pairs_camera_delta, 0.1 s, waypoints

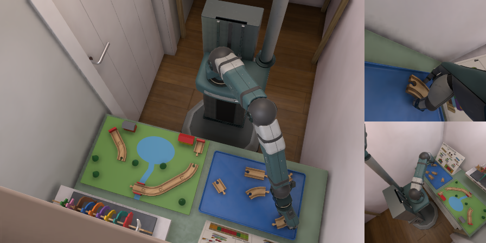R 457 437 1410, -1 43 90, 52 78 -36, 31, tips 16 15 124, 15 79 125, 6 43 74. Base. Camera 2308, -9 -39 -92

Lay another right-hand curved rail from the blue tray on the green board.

position x=+0 y=+1 z=+3 rotation rx=+0.1 ry=+0.1 rz=-0.2 grip=+1 thumb thumb_x=-1 thumb_y=-2 thumb_z=+0 index index_x=+0 index_y=+0 index_z=+0 middle middle_x=+0 middle_y=+0 middle_z=+0 | base forward=+0 left=+0 turn_left=+0.0
